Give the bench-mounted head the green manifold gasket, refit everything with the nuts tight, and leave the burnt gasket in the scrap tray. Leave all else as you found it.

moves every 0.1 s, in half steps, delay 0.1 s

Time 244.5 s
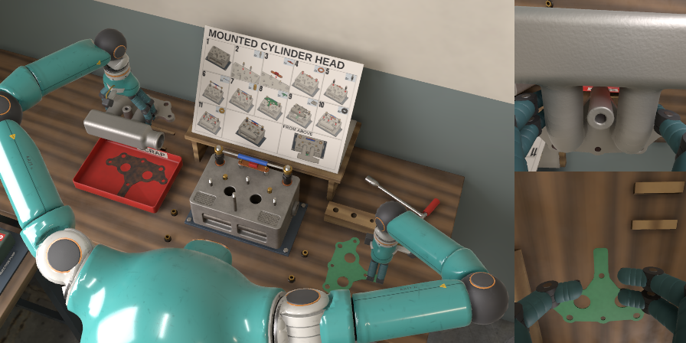C555 R569867433500600500466500406033t500474629i512524630m488524630e596778372 L412814518500600500407500536101t500560646i512442647m488442647e365746460

R500550500
R498546501
R499538498
R499532498
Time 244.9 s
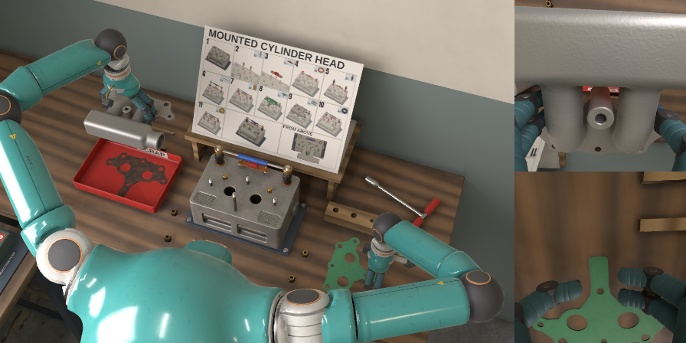C555 R569878433500600500465500406033t500474629i512524630m488524630e596782375 L412814518500600500407500536101t500560646i512442647m488442647e364746460

R499524498
R500514500
Rm500500501
Ri500500501
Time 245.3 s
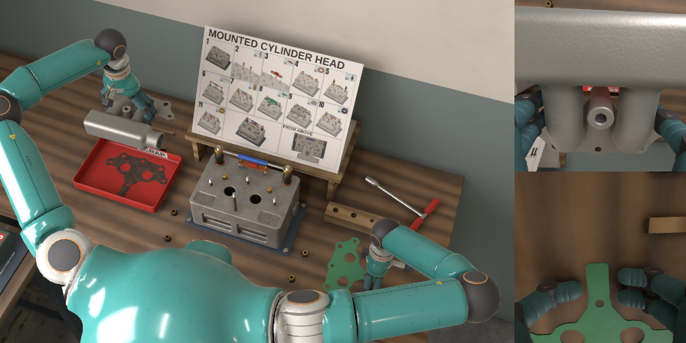C555 R569881433501600500465500406033t500474629i512524630m488524630e596784376 L412813517500600500407500536101t500560646i512442647m488442647e364746460

hold
R502504499501500502500t500504501i500497501m500497501
Ri500496501m500496501 Lt500465498i500532500
R502504499500500500500t500504501i500496501m500496501
